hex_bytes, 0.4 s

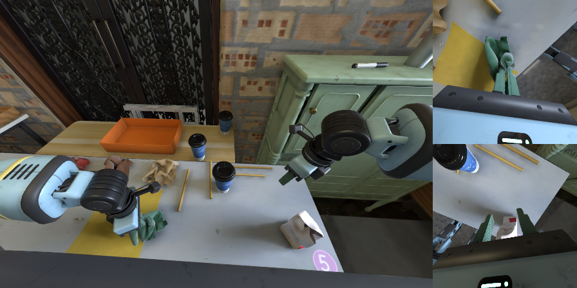R 230 393 249, -10 98 14, 82 0 57, 51. L -242 503 150, -1 100 -1, 38 -1 -92, 3. Base. Head 3 45. Camera 628, 0 71 71, 100 0 0

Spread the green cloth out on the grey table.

8008008008008008008A695E7EB54E7F6A1E83BFFF800800800800800
